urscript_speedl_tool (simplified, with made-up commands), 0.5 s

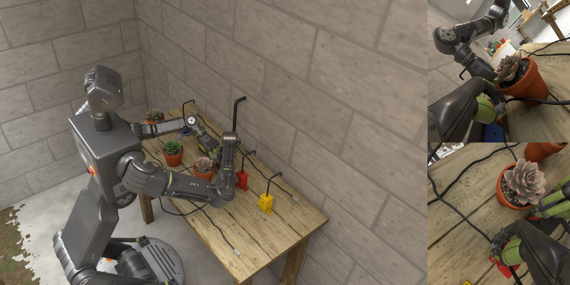R 102 1217 1143, 48 77 -41, -58 63 52, 8, tips 18 36 124, 25 59 126, 6 59 126, -10 43 56, -22 42 51. L 10 1216 1265, 33 90 -28, -51 42 75, 8, tips 15 -34 125, 25 -56 125, 6 -59 126, -10 -43 56, -22 -42 51. Base. Camera 1276, 1 65 76, 100 -1 0

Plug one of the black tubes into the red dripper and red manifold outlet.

right: speedl(in_tool([-0.017, -0.014, 0.003, 0.01, -0.02, -0.03]), a=5)
right: rq_move(255)
right: set_thumb([0.000, 0.000, 0.000])
right: set_index([0.000, 0.000, 0.000])
right: set_middle([0.000, 0.000, 0.000])
right: set_ring([0.000, 0.000, 0.000])
right: set_little([0.000, 0.000, 0.000])
left: speedl(in_tool([-0.018, 0.009, 0.002, 0.00, -0.03, 0.00]), a=5)
left: rq_move(255)
left: set_thumb([0.000, 0.000, 0.000])
left: set_index([0.000, 0.000, 0.000])
left: set_middle([0.000, 0.000, 0.000])
left: set_ring([0.000, 0.000, 0.000])
left: set_little([0.000, 0.000, 0.000])
set_base([-0.001, 0.000, -0.001])
